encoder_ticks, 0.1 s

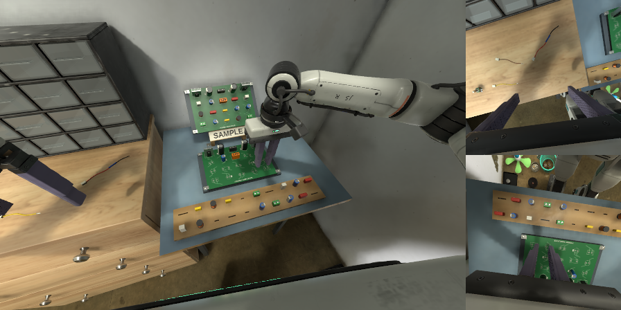R joints 89 39 -87 105 -91 91 -121, 448 -152 934, 2 0 -100, -12 99 0, 25. L joints 88 80 -66 125 -77 109 -133, 330 350 1036, 0 0 -100, 0 -100 0, 128. Torso joints 364. Base. Head -8 49. Camera 147 -11 1330, 65 -9 -75, -14 -99 0
3055,2488,1053,3242,1008,3087,672,25,3053,2958,1301,3467,1173,3284,532,128,364,0,0,2048,1957,2605

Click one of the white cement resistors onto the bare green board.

3043,2587,1055,3351,1009,3087,683,25,3054,2957,1301,3468,1173,3285,532,128,364,0,0,2048,1957,2604
